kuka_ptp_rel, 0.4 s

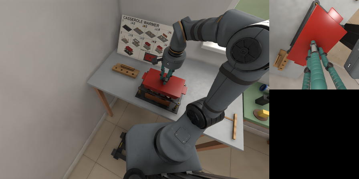R joints 53 -71 1 119 -19 70 42, 401 -42 977, 0 1 -100, -68 -73 0, 30. Torso joints 698. Base. Head -4 58. Camera 9 164 1518, 53 -4 -85, -7 -100 0

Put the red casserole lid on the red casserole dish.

PTP_REL {A1 -0.09, A2 0.00, A3 0.05, A4 -0.02, A5 -0.10, A6 0.00, A7 0.17}
GRIP(52.5)
